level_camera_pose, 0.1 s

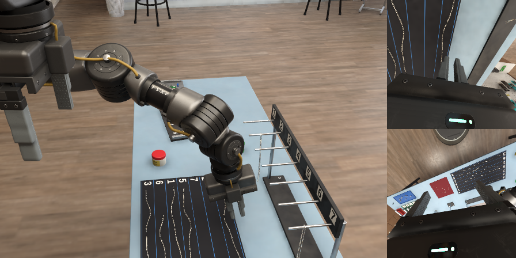R -191 264 418, 0 100 0, 5 0 100, 110. L 98 669 654, 21 98 3, 97 -21 11, 13. Camera 1602, -1 55 84, 100 1 0
R452566354500600500505500600110 L524667414521598503597479511013

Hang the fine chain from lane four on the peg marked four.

R452566355 L526674413521598503597479511013
